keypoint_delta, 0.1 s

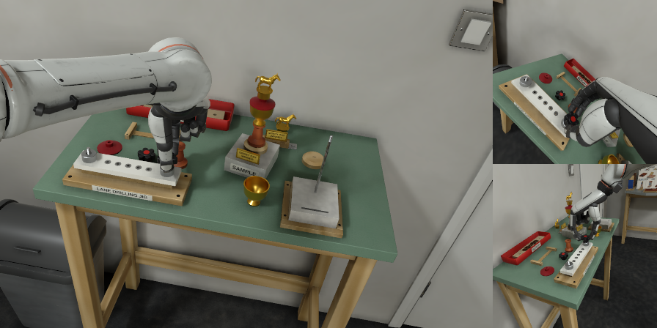R -101 559 705, 0 100 0, -9 0 100, 30, tips 21 41 176, 34 92 178, 9 92 178, -14 57 91, -30 56 81. Camera 1513, 7 62 78, 99 -11 0

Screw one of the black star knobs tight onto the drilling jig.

R499500500498500515507500484t503532489i497483495m499485494r500500496l501501497
